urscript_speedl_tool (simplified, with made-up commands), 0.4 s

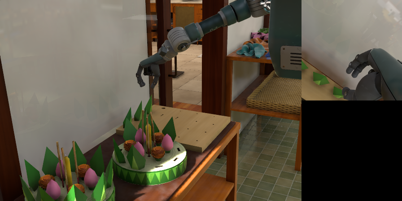R -30 433 1400, -12 99 5, -90 -13 42, 28, tips 15 25 124, 24 68 125, 6 68 126, -10 40 66, -22 39 59. Base. Camera 601, -1 34 94, 100 4 0

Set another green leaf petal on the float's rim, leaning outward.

speedl(in_tool([-0.074, 0.005, 0.077, -0.05, -0.03, 0.16]), a=5)
rq_move(180)
set_thumb([0.000, 0.000, 0.000])
set_index([0.000, 0.000, 0.000])
set_middle([0.000, 0.000, 0.000])
set_ring([0.000, 0.000, 0.000])
set_little([0.000, 0.000, 0.000])
set_base([0.000, 0.000, 0.000])
